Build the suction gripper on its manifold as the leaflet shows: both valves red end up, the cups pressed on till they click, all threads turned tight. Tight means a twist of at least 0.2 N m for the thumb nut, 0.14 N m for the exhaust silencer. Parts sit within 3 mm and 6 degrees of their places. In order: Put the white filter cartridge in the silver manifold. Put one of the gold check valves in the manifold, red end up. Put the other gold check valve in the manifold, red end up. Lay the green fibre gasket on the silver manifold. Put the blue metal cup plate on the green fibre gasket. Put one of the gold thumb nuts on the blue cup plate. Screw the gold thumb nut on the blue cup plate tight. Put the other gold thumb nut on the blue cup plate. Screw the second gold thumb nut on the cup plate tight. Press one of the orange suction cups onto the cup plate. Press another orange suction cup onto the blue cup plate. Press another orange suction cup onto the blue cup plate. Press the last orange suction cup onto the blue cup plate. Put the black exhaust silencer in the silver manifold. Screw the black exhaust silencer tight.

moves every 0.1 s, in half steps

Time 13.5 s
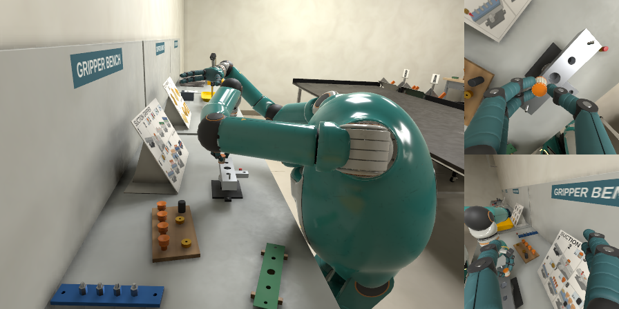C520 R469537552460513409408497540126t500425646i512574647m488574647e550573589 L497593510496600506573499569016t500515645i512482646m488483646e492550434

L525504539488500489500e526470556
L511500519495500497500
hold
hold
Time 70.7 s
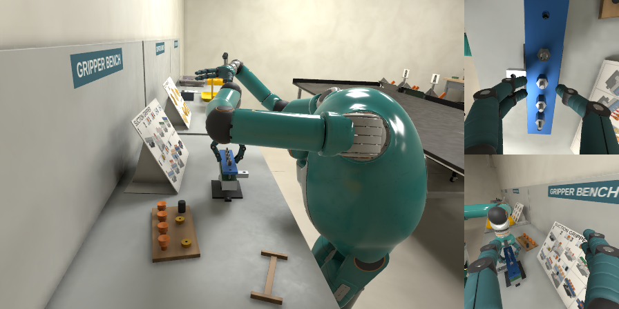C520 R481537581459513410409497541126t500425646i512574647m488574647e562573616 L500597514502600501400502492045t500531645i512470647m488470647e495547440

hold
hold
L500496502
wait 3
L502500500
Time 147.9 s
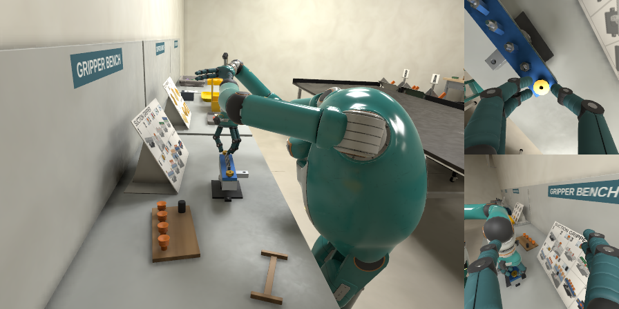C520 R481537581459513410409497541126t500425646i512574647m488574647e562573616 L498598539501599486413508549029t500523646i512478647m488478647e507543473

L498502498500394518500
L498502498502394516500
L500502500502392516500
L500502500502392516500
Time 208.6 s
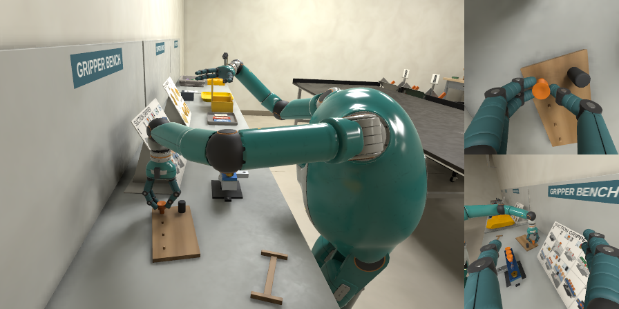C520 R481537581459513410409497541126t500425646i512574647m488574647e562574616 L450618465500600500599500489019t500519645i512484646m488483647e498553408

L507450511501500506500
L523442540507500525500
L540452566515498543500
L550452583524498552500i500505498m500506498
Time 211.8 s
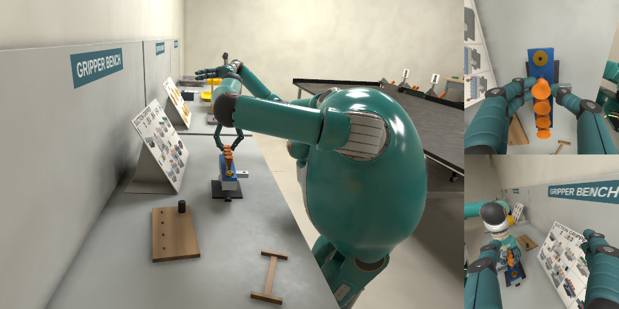C520 R481537581459513410409497541126t500425646i512574647m488574647e562574616 L499591528499600497600501497019t500520645i512484646m488483647e499541456

L500502500
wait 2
L500504500t500483493i500512496m500515494
L500508500t500473487i500520492m500523490
L500512500t500470484i500522490m500525488
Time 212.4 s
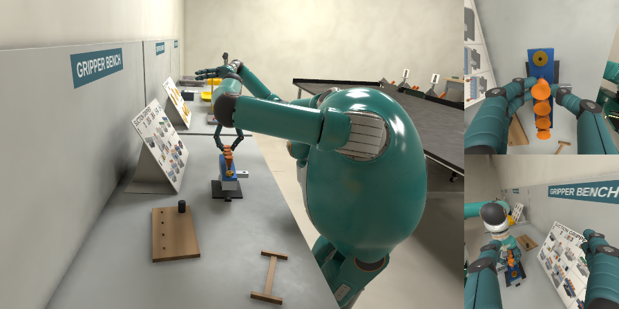C520 R481537581459513410409497541126t500425646i512574647m488574647e562574616 L499592528499600497600501497018t500519644i512485646m488484646e499541456

L500518500
L500522500498500500500t500471485
L500524500m500525489
L500526500i500522490
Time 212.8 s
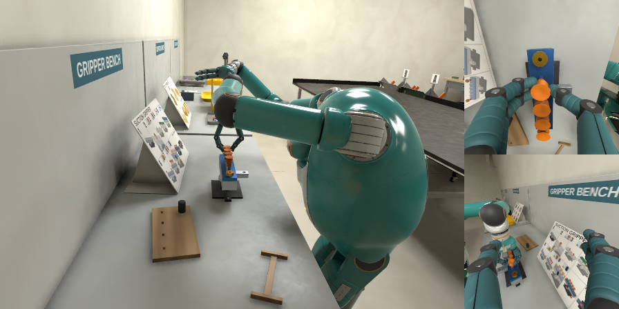C520 R481537581459513410409497541126t500425646i512574647m488574647e562574616 L500592528498600497600502498017t500518644i512485645m488483646e499541456

L500526498
hold
L498526500
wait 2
L500514500
L500502500
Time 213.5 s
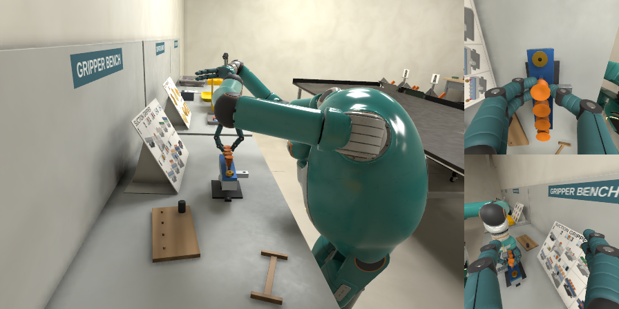C520 R481537581459513410409497541126t500425646i512574647m488574647e562574616 L500592528498600497600502498017t500518644i512485645m488483646e499542456

L500498500
L500496500
L500496500
hold
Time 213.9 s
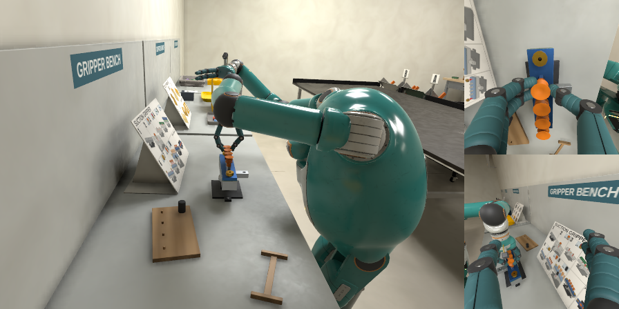C520 R481537581459513410409497541126t500425646i512574647m488574647e562574616 L500592528498600496600501497017t500518644i512485645m488483646e499541456

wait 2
L500496500t500478490i500517493m500519492
L500494500t500492497i500506498m500507498
Lt500501500i500499500m500499500
L500494500t500502500i500498500m500498500
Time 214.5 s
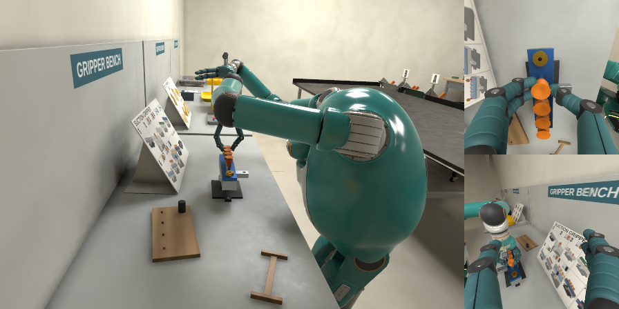C520 R481537581459513410409497541126t500425646i512574647m488574647e562573616 L500592528498600497600501497020t500520645i512484646m488482647e499541456

L500494500t500503500i500497500m500497500
Lt500503499i500497499m500497499
hold
Li500498500
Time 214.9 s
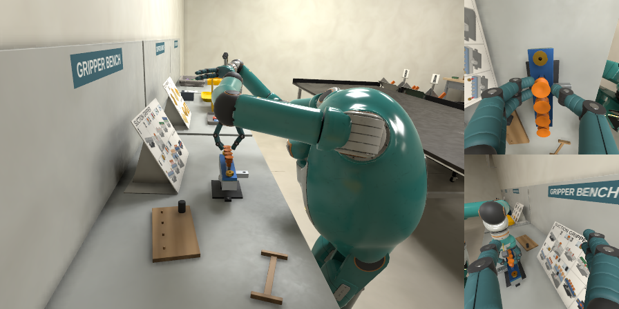C520 R481537581459513410409497541126t500425646i512574647m488574647e562574616 L499591528499600497600501497027t500524644i512480645m488479646e499540456

Lt500500501i500497501m500497500
Lt500501501i500496501
L502502500
L502504500
hold
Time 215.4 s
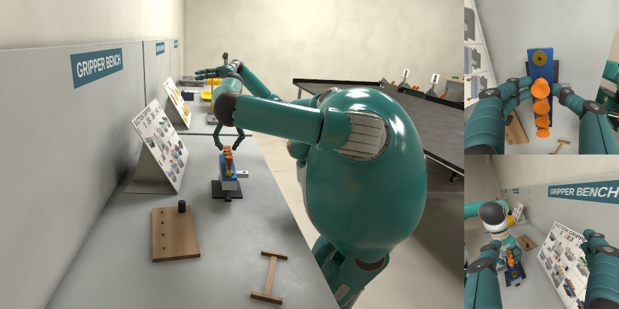C520 R481537581459513410409497541126t500425646i512574647m488574647e562574616 L500591528499600497600501497031t500524645i512476646m488476646e499541456

hold
hold
L498474496t500499500i500501500m500501500
L492452487500496500500t500495499i500504499m500504499
L475452457502484500500t500499500i500501500m500501500
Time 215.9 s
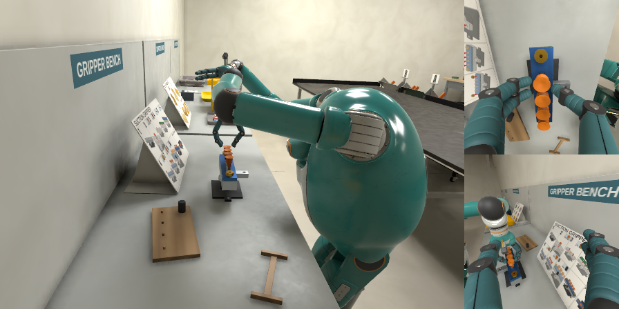C520 R481537581459513410409497541126t500425646i512574647m488574647e562574616 L499586527498600497600502499029t500523645i512477646m488477646e499538455

L455466425502472500500t500494499i500505499m500505499e485466423
L443480404502460500500t500502501i500499501m500499501e487464403
L440488400502452502500e491478400
L442498398502448500500
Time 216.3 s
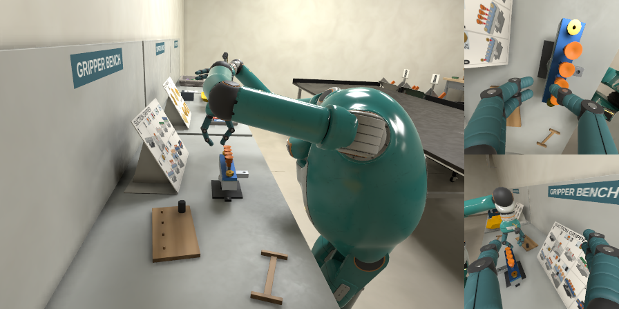C520 R481537581459513410409497541126t500425646i512574647m488574647e562573616 L488581509499600498597502526027t500522645i512479646m488478646e496532436

L442504400502444500500
L442516402502442500500i500499500
L445534406500442500500
L448554411500444500500
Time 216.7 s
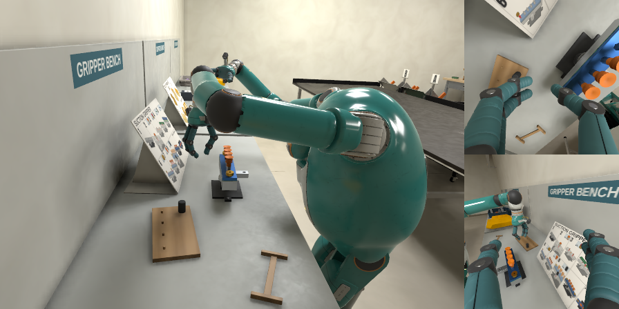C520 R481537581459513410409497541126t500425646i512574647m488574647e562574616 L476584487500600499577501564029t500524645i512477647m488478647e497535417

L453568423502448500500
L462574434502456500500
L470572445500466502500
L477562460500476502500
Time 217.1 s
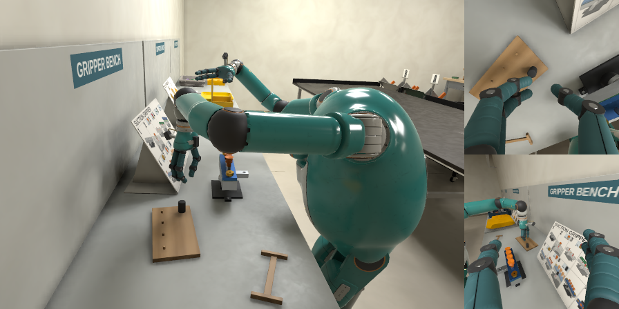C520 R481537581459513410409497542126t500425646i512574647m488574647e562574616 L467599473500600500552500586029t500524645i512477647m488478647e499542405

L485548474500484500500
L490526485500492500500
hold
hold
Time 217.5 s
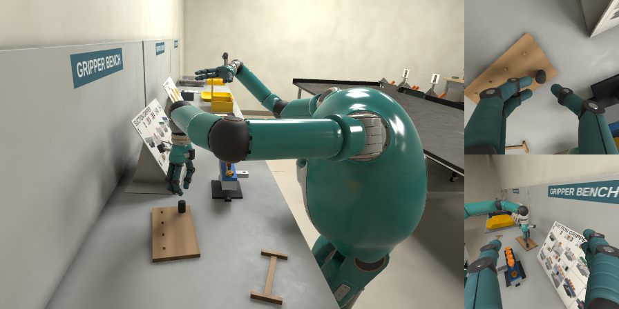C520 R481537581459513410409497541126t500425646i512574647m488574647e562574616 L465606469500600500545500589029t500524645i512477647m488478647e500545403

hold
hold
hold
L500498502
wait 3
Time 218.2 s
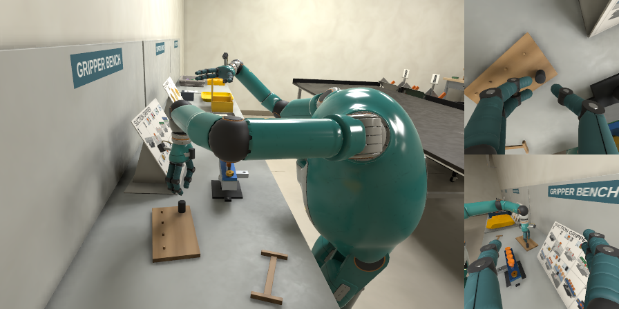C520 R481537581459513410409497541126t500425646i512574647m488574647e562574616 L465606469500600500545500589029t500524645i512477647m488478647e500545403

L502518498
L502536496
L502546496
L500546498
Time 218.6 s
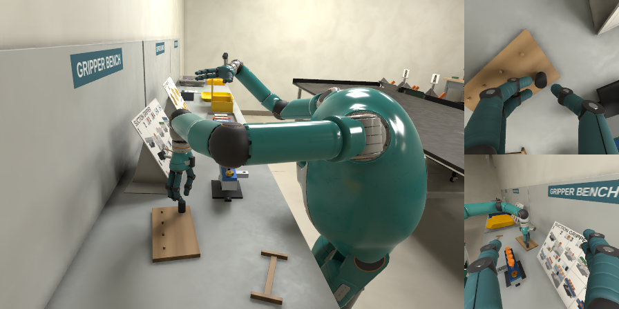C520 R481537581459513410409497541126t500425646i512574647m488574647e562574616 L465613469500600500545500589029t500524645i512477647m488478647e500548403

L502542500
L500530500
L500516500
hold
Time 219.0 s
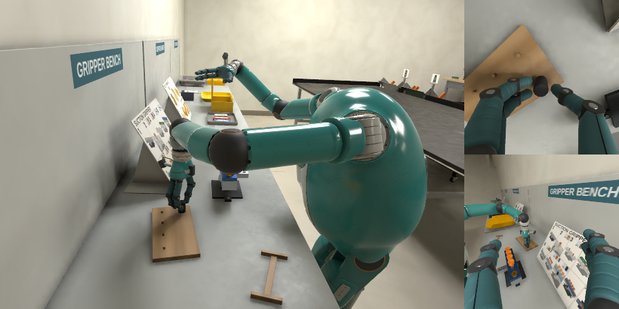C520 R481537581459513410409497541126t500425646i512574647m488574647e562574616 L465619469500600500545500589029t500524645i512477647m488478647e500551403

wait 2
Lt500495500i500505500m500505500
hold
Li500505500m500506500
Lt500495500i500505500m500506500
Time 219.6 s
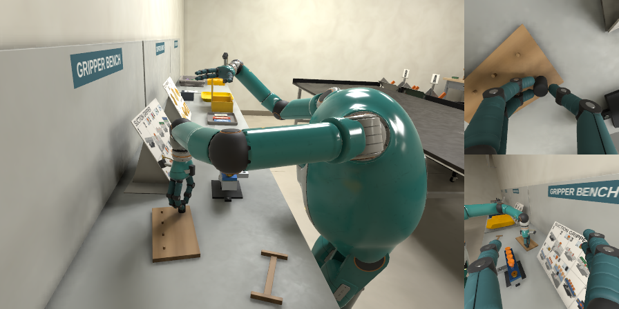C520 R481537581459513410409497541126t500425646i512574647m488574647e562574616 L465619469500600500545500589021t500519645i512481647m488482647e500551403

Lt500495500i500505500m500506500
Lt500501500i500505500m500506500
Lt500498499i500502499m500502499
Lt500494498i500503498m500504498
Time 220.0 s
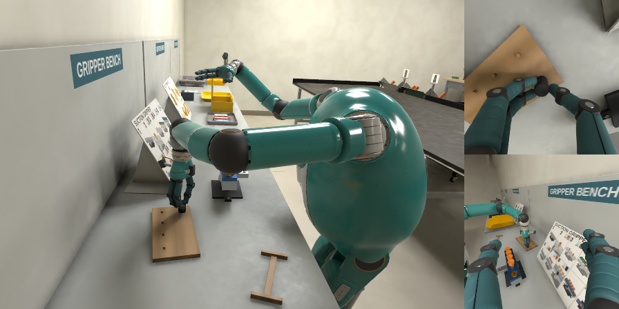C520 R481537581459513410409497541126t500425646i512574647m488574647e562574616 L465618469500600500545500589017t500519646i512484647m488485647e500551403

Lt500489496i500504497m500505497
Li500505498m500506497
Li500506498m500507497
Li500507498
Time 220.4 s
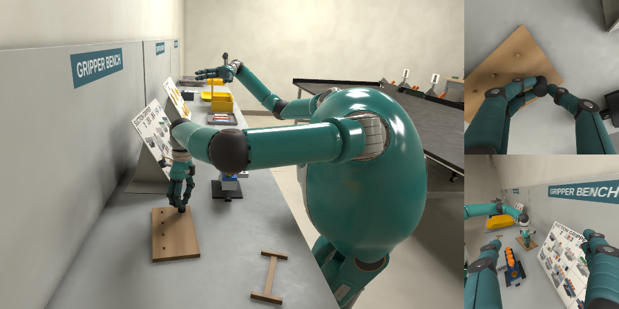C520 R481537581459513410409497541126t500425646i512574647m488574647e562574616 L465619469500600500545500589015t500517645i512484646m488485646e500551403

hold
hold
L504476502
L516450502498496500500
L549442504498488500500e506460485
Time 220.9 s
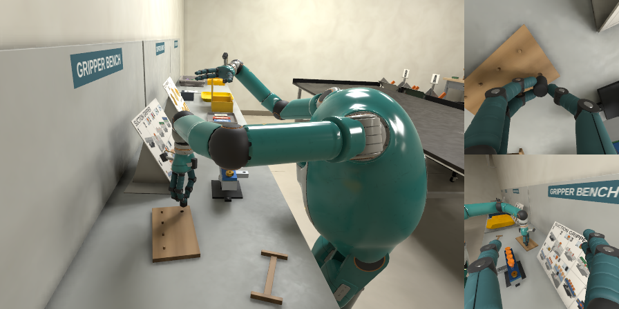C520 R481537581459513410409497541126t500425646i512574647m488574647e562574616 L468612469500600500543500590015t500517645i512484646m488485646e500549402

L585450506500478500500
L606454508500468500500
L610458508500462498500
L610458510500460498500
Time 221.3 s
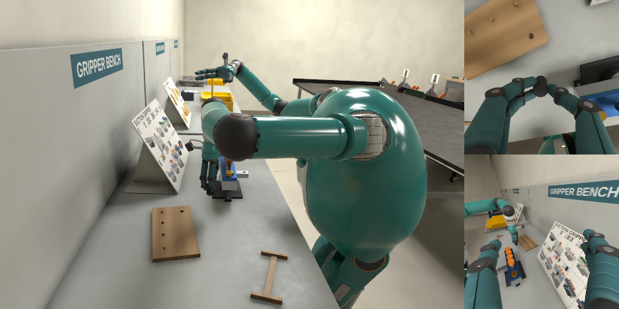C520 R481537581459513410409497541126t500425646i512574647m488574647e562573616 L490602471500600500520500598015t500517645i512484646m488485646e502542397

L608458514500456500500
L604460530500454500500
L596462549500452498500e482468554
L577468574500452498500e476468585
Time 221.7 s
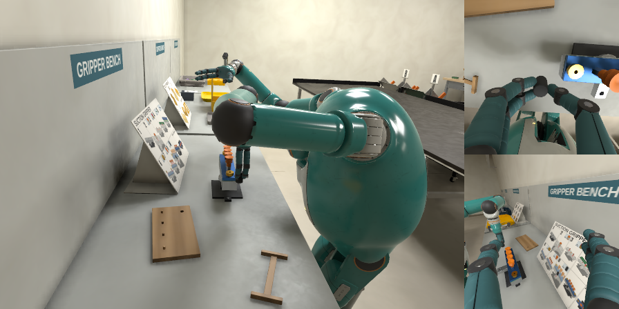C520 R481537581459513410409497541126t500425646i512574647m488574647e562574616 L512594478499600499486501599015t500517645i512484646m488485646e501536403

L557476594500454500500
L533486609500456500500
L513494615500460500500
L504498608502466500500
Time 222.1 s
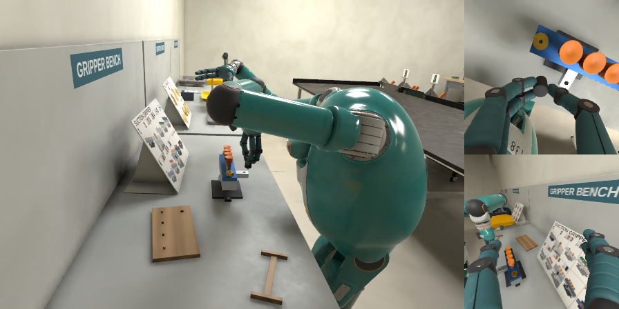C520 R481537581459513410409497541126t500425646i512574647m488574647e562573616 L518591502500600499457501590015t500517645i512484646m488485646e496532428

L501502597502472502500
L500510572502480502500
L500516550502488502500
L499512526
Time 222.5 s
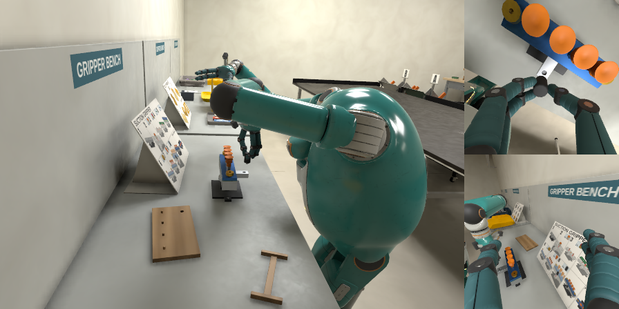C520 R481537581459513410409497541126t500425646i512574647m488574647e562573616 L518593516500600499445501584015t500517645i512484646m488485646e497533444

hold
hold
hold
hold
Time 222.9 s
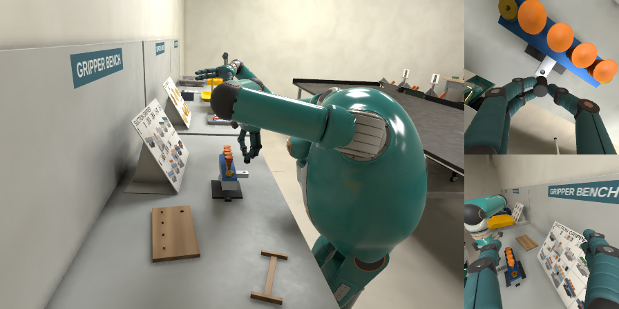C520 R481537581459513410409497541126t500425646i512574647m488574647e562573616 L518593516500600500445500584015t500517645i512484646m488485646e497533445

L496508498500500498500
L492514499
L492518499
L494520499
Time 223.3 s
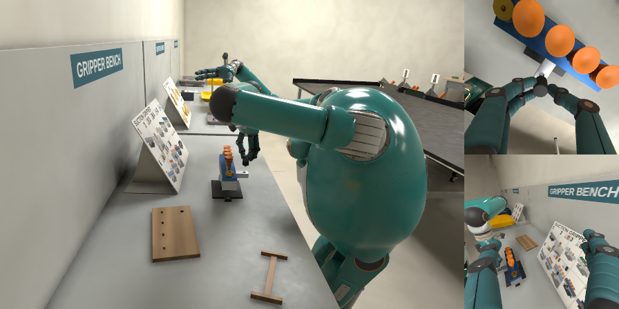C520 R481537581459513410409497541126t500425646i512574647m488574647e562573616 L517596516501600500445501584015t500517645i512484646m488485646e497535445

L496522498
L498522500500500498500
L500520500
L500518500
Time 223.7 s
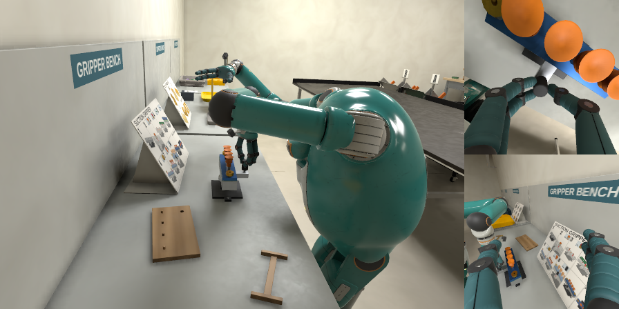C520 R481537581459513410409497541126t500425646i512574647m488574647e562573616 L516601516502600499445501584015t500517645i512484646m488485646e496538444

L500512500
L500508500
hold
hold
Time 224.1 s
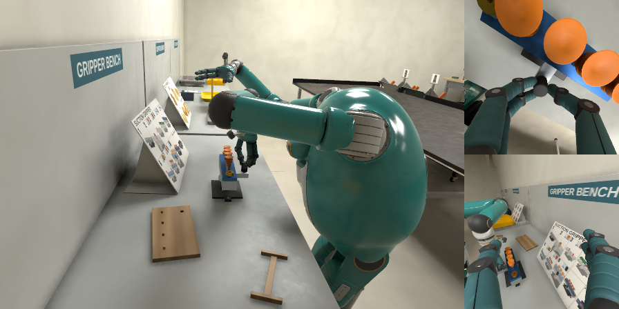C520 R481537581459513410409497541126t500425646i512574647m488574647e562573616 L516602516501600500445501584015t500517645i512484646m488486646e496539444

L502500500499512510500
L504500500498524518500t500490496
L504500500497530523500
L504500500497530523500m500506499
